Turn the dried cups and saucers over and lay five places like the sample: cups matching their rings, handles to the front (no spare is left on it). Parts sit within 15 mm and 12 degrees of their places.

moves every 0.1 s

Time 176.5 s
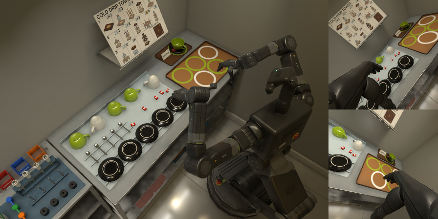C554 R595756496500600500446500584096t515488623i521606624m504606625r487607622l472604602e676718518 L529738429500600500554500416096t515512623i521394624m504394625r487393622l472396602e541739348

R501499500 L502499500
hold
Li501500500r500511501l500502501
Li502500500m501500500r500542494l502524507
Lm502500500r502564467l506554496
Li502500500r503552448l507561468
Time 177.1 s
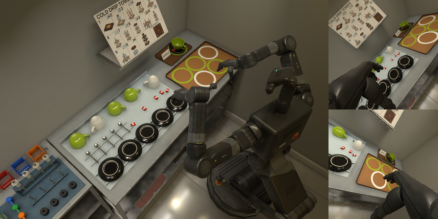C554 R595756496500600500446500584096t515488623i521606624m504606625r487607622l472604602e675718518 L529738429500600500554500416096t515512623i523395624m505394625r488436614l474422609e541739348

Lr502524456l504538454
Ll502512463
Lr500500495l500500483
Lr500499495l501500494
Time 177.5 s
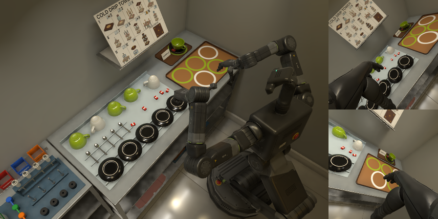C554 R595756496500600500446500584096t515488623i521606624m504606625r487607622l472604602e675718518 L529738429500600500554500416096t515512623i524395624m506394625r490460570l478461562e541739348

R502495499 L502495499r500499496
R503488498e499494498 L502487498e505487494
R503479497501500501500e500488497 L503479497501500501500r500500499e509474489
R503472497e501481495 L503472497e512465487
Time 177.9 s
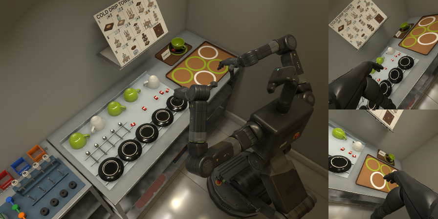C554 R595751496500600500446500584096t515488623i521606624m504606625r487607622l472604602e676715517 L530733428500600500554500416096t515512623i524395624m506394625r490460567l479461559e544733346

R503472499e501480494 L503471498e511463490
R501475501e501481494 L501475500e509466493
R500479502e501482495 L500479502e507470494
R500481501e501482495 L500480502e506471494
